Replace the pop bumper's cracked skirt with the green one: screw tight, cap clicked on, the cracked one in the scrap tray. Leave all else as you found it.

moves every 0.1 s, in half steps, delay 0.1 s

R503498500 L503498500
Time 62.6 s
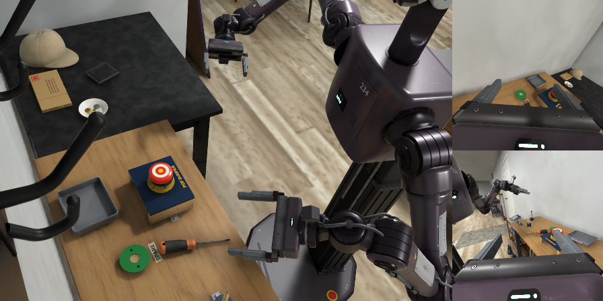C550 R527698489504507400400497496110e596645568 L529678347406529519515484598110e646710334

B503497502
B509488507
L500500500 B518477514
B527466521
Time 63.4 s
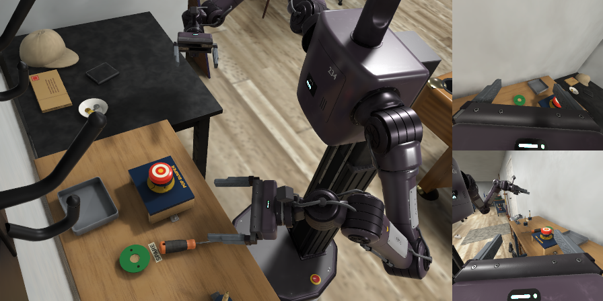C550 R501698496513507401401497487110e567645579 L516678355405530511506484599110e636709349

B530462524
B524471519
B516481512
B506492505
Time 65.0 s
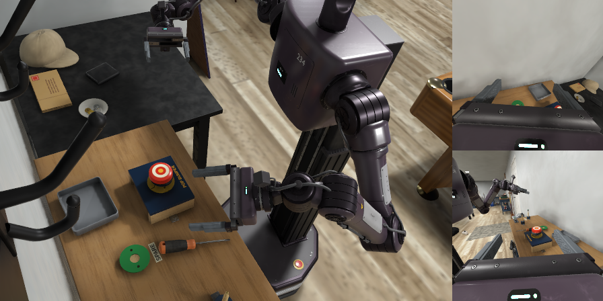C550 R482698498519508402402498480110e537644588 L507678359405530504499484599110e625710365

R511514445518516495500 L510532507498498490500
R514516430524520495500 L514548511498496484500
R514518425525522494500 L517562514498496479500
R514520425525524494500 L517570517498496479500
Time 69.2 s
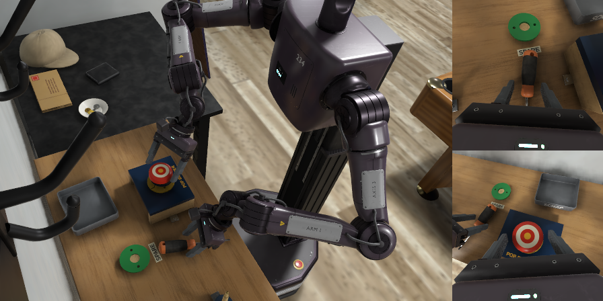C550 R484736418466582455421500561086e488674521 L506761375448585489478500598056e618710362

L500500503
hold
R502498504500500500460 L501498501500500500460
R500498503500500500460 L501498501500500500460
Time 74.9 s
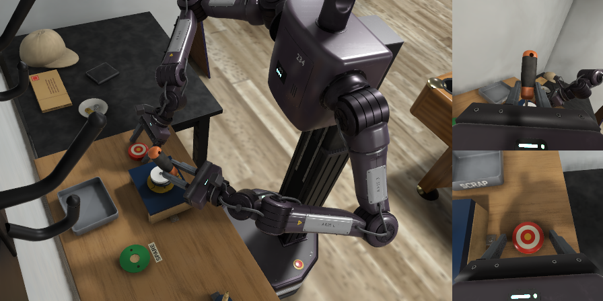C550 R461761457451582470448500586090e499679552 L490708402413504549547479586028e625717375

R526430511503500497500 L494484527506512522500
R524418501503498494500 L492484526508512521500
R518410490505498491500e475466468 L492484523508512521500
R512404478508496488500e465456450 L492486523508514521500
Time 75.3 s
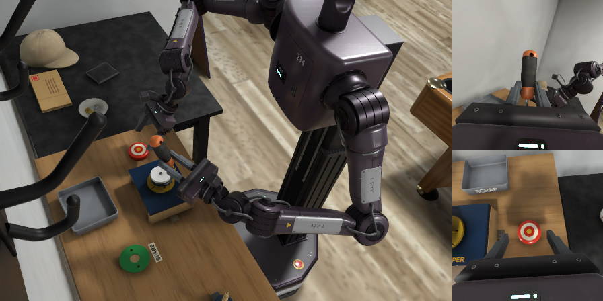C550 R466747458453583471447500585073e498675554 L488704408418487556557484580028e621720377

R511402471511496486500e459432439 L492486523508514521500
R511400471511496486500e464412439 L495484523508512521500
R512398473511496486500e474396440 L496484524508512521500
R513400474511498486500e486390442 L496486524508512521500
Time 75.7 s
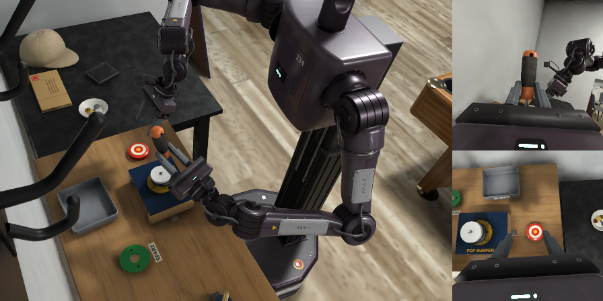C550 R468726453462589475445500583064e491661543 L485701413427471562567489573028e614722378

R511402474511498486500e497392448 L495486523508512521500
R509404473510496487500e509394450 L495486523506512520500
R511404474510496487500e519398451 L496490518505510515500
R511402474511496486500e528398450 L499490513503506511500
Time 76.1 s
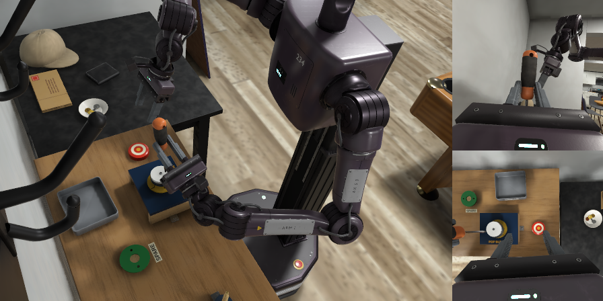C550 R470705447472594481443499582064e490637533 L484699418439457567575497566028e606723379

R513404471511496486500e538400445 L500492508502504507500
R516410468510496487500e547408439 L503498506502502504500
R523430458510496487500e546424428
R531452447509496484500e546442414 L501498501
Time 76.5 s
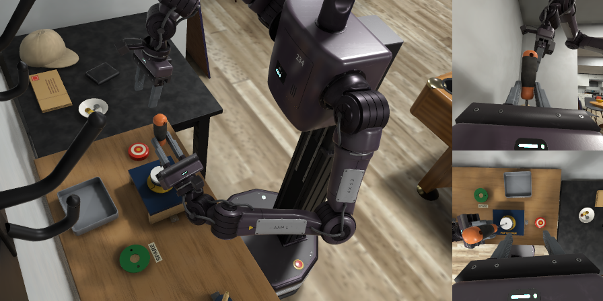C550 R472684441482598488441499581064e499615521 L483698419444452568577500563028e602723379

R537474435509494484500e548456403
R541486431511496486500e555466398
R539492435510496487500e556476404
R534492447507496490500e550488418
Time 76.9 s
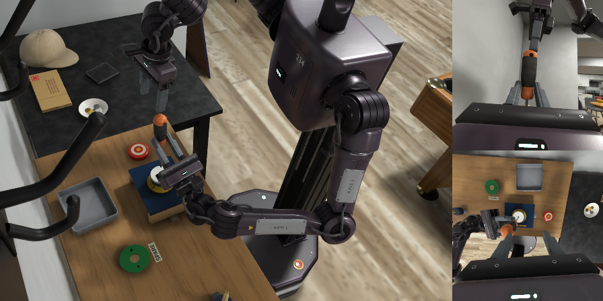C550 R479677427494600496438499579064e510604501 L483698419444452568577500564028e602723379

R522494468504498493500e533498445
R511496488
R506500500
hold
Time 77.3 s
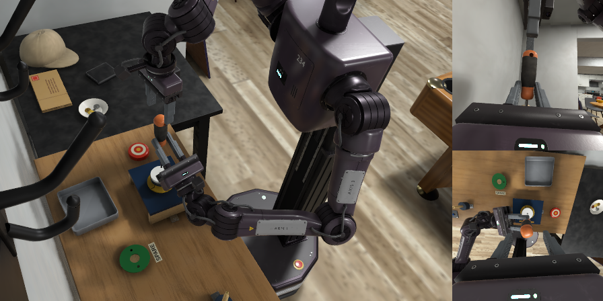C550 R484676418499600500437500577064e518602490 L484698419444452568577500564028e602723379

hold
hold
R503506503500500500488
R502516504
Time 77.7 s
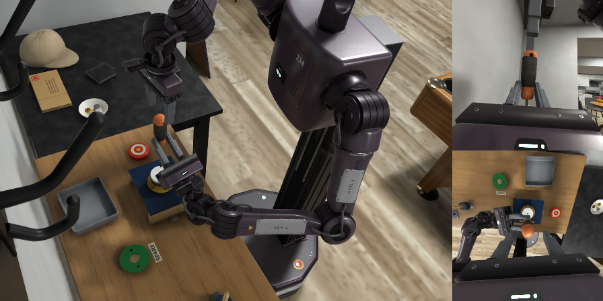C550 R484676418500600500437500577064e517602490 L483698419444452568577500564028e602723379

R500532506
R500548506
R502556504
R503554503
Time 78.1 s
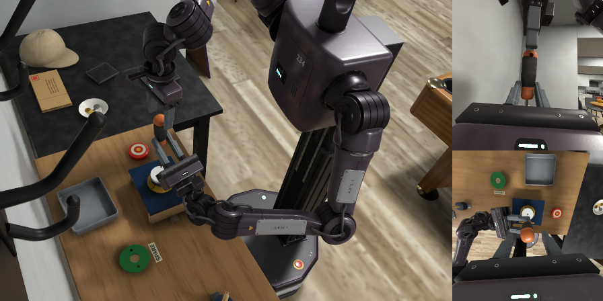C550 R484683418500600500437500577052e514605490 L483698419444452568577500564028e602723379

R503538503500500500500
R503520503
R502506504
hold
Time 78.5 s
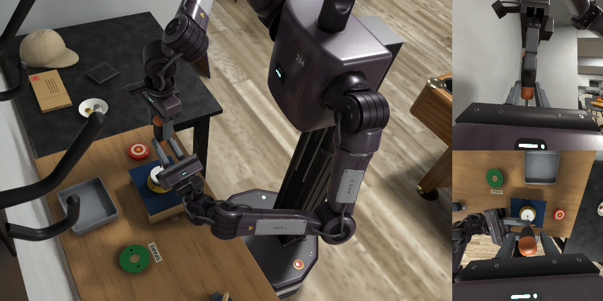C550 R484692418500600500437500577052e510609490 L483698419444452568577500564028e602723379

hold
R503500503500500500460
R503500503500500500460
R502500504500500500460
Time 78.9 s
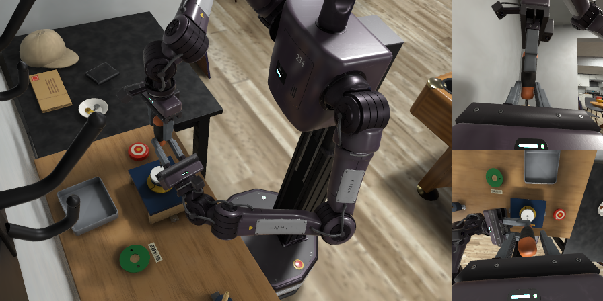C550 R484692418500600500437500577052e510609490 L483698419444452568577500564028e602723379

hold
R502498504500500500462
hold
hold
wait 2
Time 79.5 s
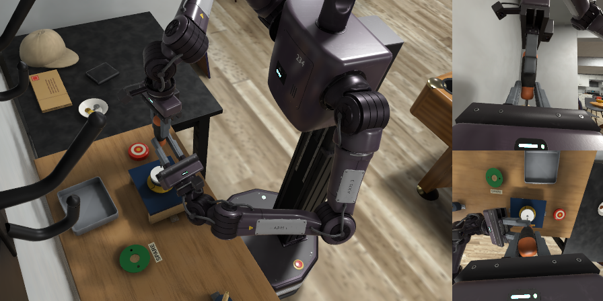C550 R484692418500600500437500577029e510609490 L483698419444452568577500564028e602723379

hold
hold
hold
R502500504
hold
hold
L503498503500500500532
hold
R502498504
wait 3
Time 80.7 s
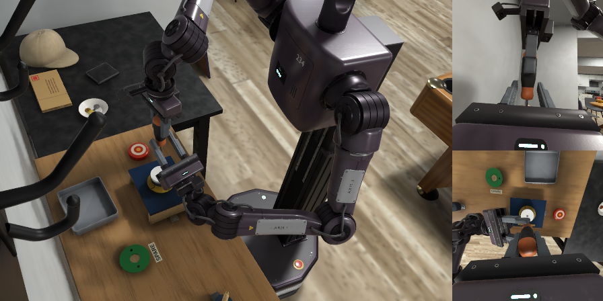C550 R484692419500600500437500577029e510609490 L483698419444452568577500564048e602723379

hold
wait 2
L504502498499500499500
L508508494496500499500
L517524485490500493500
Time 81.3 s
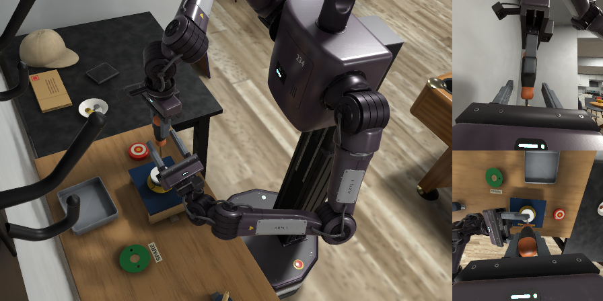C550 R484692419500600500437500577029e510609490 L484698419444452568577500563060e602723378

L521536478483500486500
L519540480477500481500
R502498504500508500500 L514540488475500479500
R502500504500548500500 L510538496474500478500
